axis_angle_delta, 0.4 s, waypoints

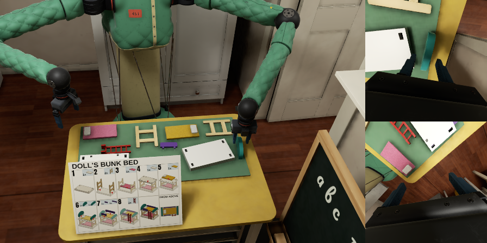R 630 -425 231, 0 0 -100, 81 -59 0, 110. L 803 326 78, 0 0 -100, 24 97 0, 50. Base. Camera 1832 -283 1360, -67 21 -71, 26 97 4

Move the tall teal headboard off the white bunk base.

right position: 0.0 0.1 0.0; rotation: 0.60 -0.68 -0.43 0.1
left position: 0.0 0.2 -2.5; rotation: 0.44 0.89 -0.10 0.5
base: 0.0 0.0 0.0
